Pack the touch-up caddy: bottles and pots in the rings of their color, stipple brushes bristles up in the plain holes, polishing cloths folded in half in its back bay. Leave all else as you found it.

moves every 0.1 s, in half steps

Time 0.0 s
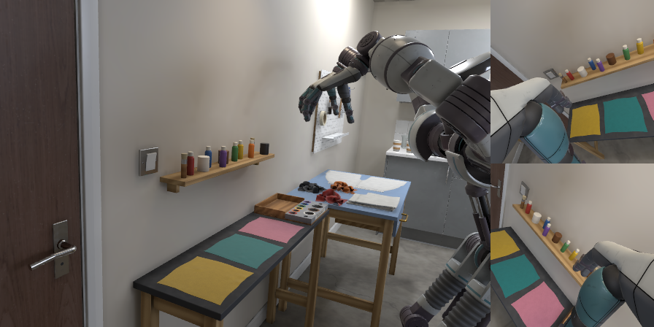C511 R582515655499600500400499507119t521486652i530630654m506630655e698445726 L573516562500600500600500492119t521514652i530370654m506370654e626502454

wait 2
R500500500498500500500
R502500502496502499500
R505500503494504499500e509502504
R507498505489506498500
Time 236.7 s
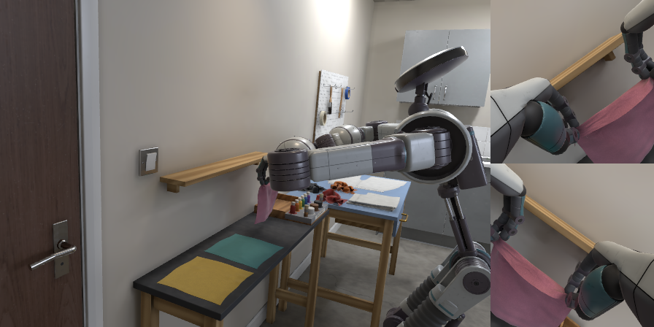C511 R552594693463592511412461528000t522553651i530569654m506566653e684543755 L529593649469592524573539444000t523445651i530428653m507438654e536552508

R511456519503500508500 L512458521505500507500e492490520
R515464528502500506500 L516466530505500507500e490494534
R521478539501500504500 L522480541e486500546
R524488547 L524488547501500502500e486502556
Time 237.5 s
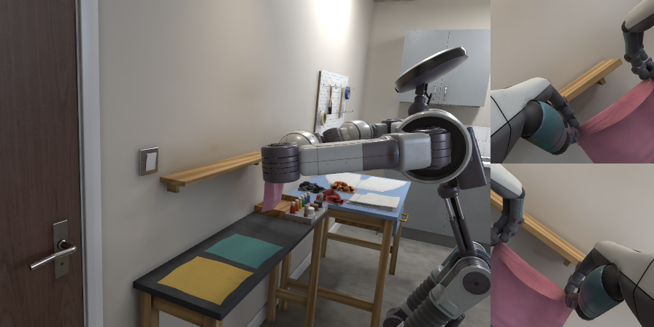C511 R561586710458590513415456527000t522553651i530569654m506566653e706539756 L538586666465590527571545445000t523445651i530428653m507438654e531552529

R535500573 L537500572501500502500e495508590
R535500573501500502500 L537500572e498508590
R535500573 L537500572e502506589
R537500572 L537500572501500502500e505506590
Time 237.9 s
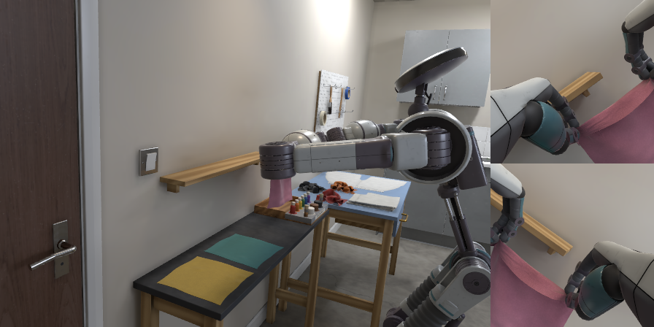C511 R569586725457589514415455527000t522553651i530569654m506566653e722538754 L546586681464589528571545446000t523445651i530428653m507438654e531553548

R538498574 L537500572e508504587
R538502574498502501500 L537502572e510506586
R535498573500500503500 L535498573501500502500e513504584
R534500572 L536500570e517504579
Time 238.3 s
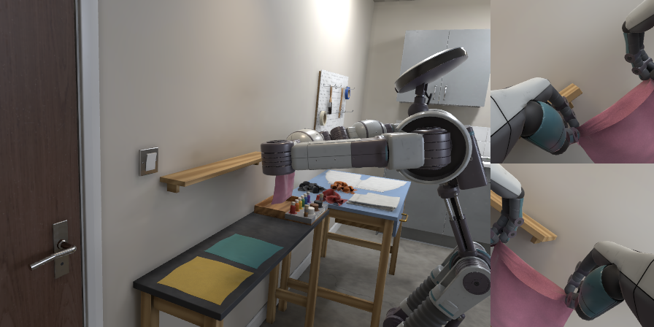C511 R576586740457589514415454527000t522553651i530569654m506566653e735537750 L553586696464589528570546446000t523445651i530428653m507438654e533554566

R532500566501500502500 L532500566e518502573
R529500558 L529500558e518502563
R526502550 L526502550501500502500e517504554
R521498547 L523500545e515502548
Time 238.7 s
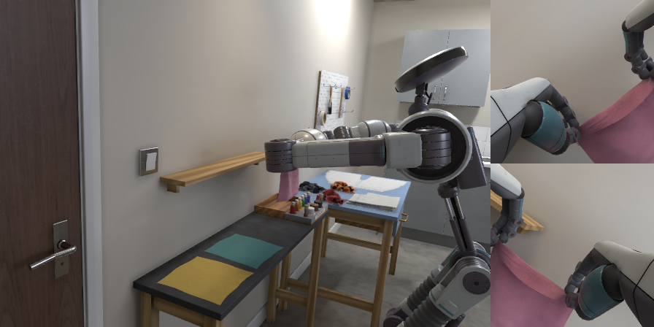C511 R583586752456589514415454527000t522553651i530569654m506566653e743537747 L560586709463589528570546446000t523445651i530428653m507438654e537554580

R520504542 L520504542e514504544
R519510540 L518510539e515506538
R516518533 L513516532
R510528525 L511528522
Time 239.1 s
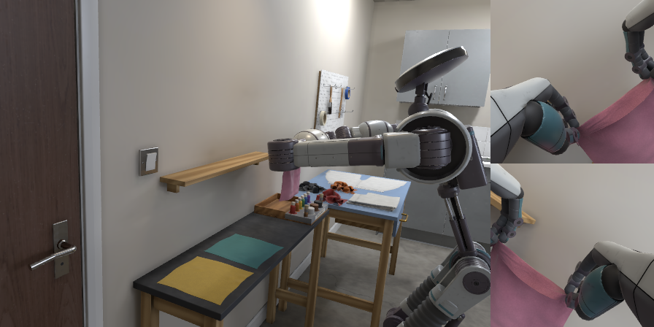C511 R587587761456589514415454527000t522553651i530569654m506566653e747536746 L564588717463588528570547446000t523445651i530428653m507438654e541555588

R503532510501500502500 L503532510
R500528503 L500526503
R499520498 L499520498
R499510498 L500512500
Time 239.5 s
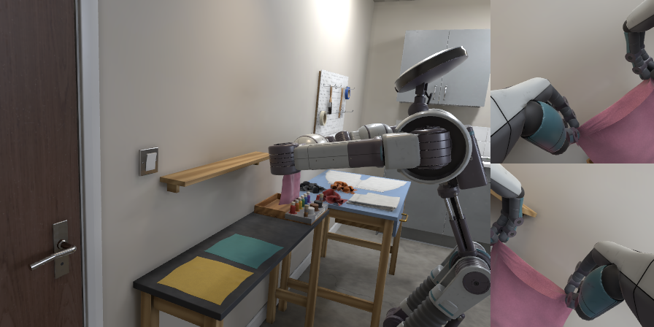C511 R587593762455588514416453526000t522553651i530569654m506566653e747537746 L564593718463588528570547446000t523445651i530428653m507438654e542559589

R500506500 L500506500
hold
hold
hold
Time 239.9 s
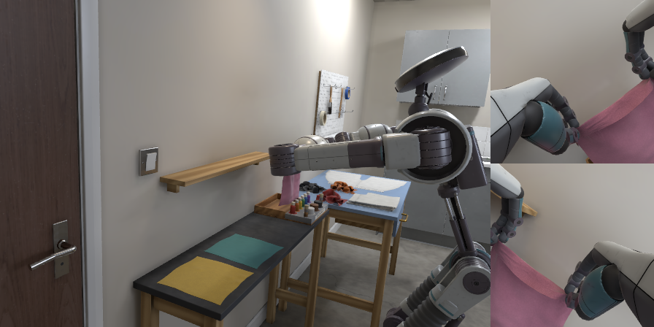C511 R587594762455588514416453526000t522553651i530569654m506566653e746537746 L564594718463588528570547446000t523445651i530428653m507438654e542560589

hold
hold
hold
hold
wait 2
